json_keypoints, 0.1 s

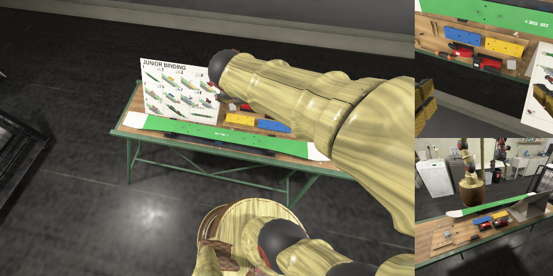R 474 124 367, 47 -28 -84, -6 94 -34, 132. Base. Camera 35 201 874, 46 6 -89, 14 -99 0
{"arm": {"points": [417.5, 157.8, 467.3, 477.9, 53.1, 392.8, 469.4, 195.5, 340.7]}, "base": [0.0, 0.0, 0.000]}

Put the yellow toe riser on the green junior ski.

{"arm": {"points": [447.1, 151.5, 453.7, 489.1, 65.6, 362.2, 503.1, 173.4, 335.8]}, "base": [-0.2, 0.2, 0.000]}
